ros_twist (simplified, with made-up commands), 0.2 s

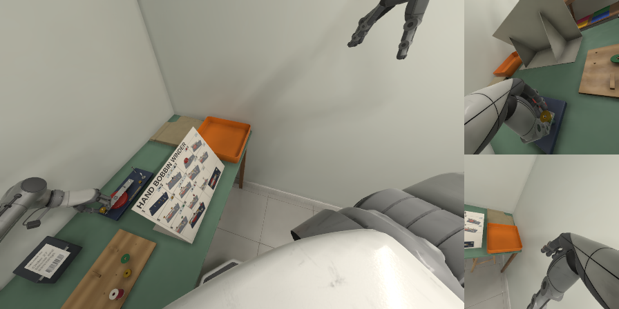R 384 -583 615, 0 0 -100, 100 0 0, 104, tips 9 -10 133, 25 112 135, 7 113 135, -11 113 131. L 619 361 62, 1 0 -100, -9 100 -1, 20, tips 16 -32 133, 25 -72 135, 6 -64 133, -11 -47 60. Base. Camera 125 -36 736, 58 -29 -76, -45 -90 0

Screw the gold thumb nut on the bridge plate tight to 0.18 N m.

right_twist: {linear: {x: 0.000, y: 0.000, z: 0.000}, angular: {x: 0.00, y: 0.00, z: 0.00}}
right_gripper: {position: 0.104}
right_thumb: {thumb_x: 0.000, thumb_y: 0.000, thumb_z: 0.000}
right_index: {index_x: 0.000, index_y: 0.000, index_z: 0.000}
right_middle: {middle_x: 0.000, middle_y: 0.000, middle_z: 0.000}
right_ring: {ring_x: 0.000, ring_y: 0.000, ring_z: 0.000}
left_twist: {linear: {x: 0.000, y: 0.000, z: 0.000}, angular: {x: 0.00, y: 0.00, z: 0.00}}
left_gripper: {position: 0.025}
left_thumb: {thumb_x: 0.000, thumb_y: 0.008, thumb_z: 0.000}
left_index: {index_x: 0.000, index_y: -0.008, index_z: 0.000}
left_middle: {middle_x: 0.000, middle_y: -0.008, middle_z: 0.000}
left_ring: {ring_x: 0.000, ring_y: 0.000, ring_z: 0.000}
cmd_vel: {linear: {x: 0.000, y: 0.000}, angular: {z: 0.00}}
